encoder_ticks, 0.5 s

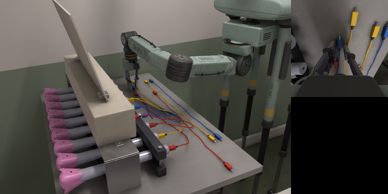R joints -7 99 81 99 -101 -97 7, 591 -349 28, -1 1 -100, -98 19 1, 23. Torso joints 593. Base. Camera 1235 771 600, -48 -75 -45, -83 56 -4
1970,3176,2973,3179,901,941,2126,23,593,0,0,2048

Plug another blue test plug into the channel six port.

1969,3169,2978,3184,909,947,2124,0,593,0,0,2048
